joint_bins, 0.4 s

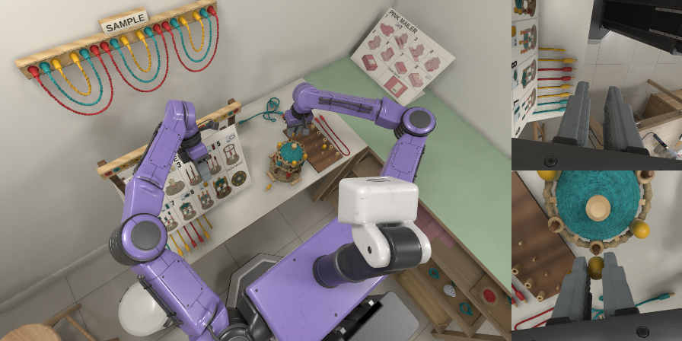R joints 126 65 50 106 -49 -96 83, 484 -335 206, 0 0 -100, 34 94 0, 17. L joints 119 14 62 71 98 130 -90, 470 68 312, -50 1 -87, -87 2 50, 19. Torso joints 780. Base. Camera 122 215 1096, 31 -33 -89, -59 -80 9

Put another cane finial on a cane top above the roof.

115 128 128 128 114 142 124 35 128 128 128 128 128 128 128 50 127 128 128 128
